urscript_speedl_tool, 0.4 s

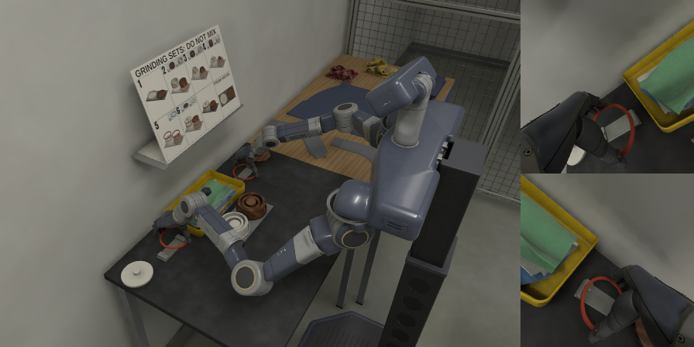R -61 1150 1445, 0 100 0, -87 0 50, 96, tips 14 -13 123, 21 103 125, 4 103 125, -13 99 121, -28 98 106. L -287 1099 1030, 0 100 0, 87 0 -49, 96, tips 15 13 123, 20 -103 125, 4 -102 125, -12 -98 121, -28 -98 105. Base. Camera 1170, 0 63 78, 100 -1 0

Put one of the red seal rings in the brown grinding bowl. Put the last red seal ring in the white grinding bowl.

speedl(in_tool([0.000, 0.000, 0.000, 0.00, 0.00, 0.00]), a=5) # right
rq_move(27) # right
set_thumb([0.000, 0.000, 0.000]) # right
set_index([0.000, 0.000, 0.000]) # right
set_middle([0.000, 0.000, 0.000]) # right
set_ring([0.000, 0.000, 0.000]) # right
set_little([0.000, 0.000, 0.000]) # right
speedl(in_tool([0.049, 0.088, -0.031, 0.00, 0.00, 0.00]), a=5) # left
rq_move(28) # left
set_thumb([0.000, 0.000, 0.000]) # left
set_index([0.000, 0.000, 0.000]) # left
set_middle([0.000, 0.000, 0.000]) # left
set_ring([0.000, 0.000, 0.000]) # left
set_little([0.000, 0.000, 0.000]) # left
set_base([0.000, 0.000, 0.000])
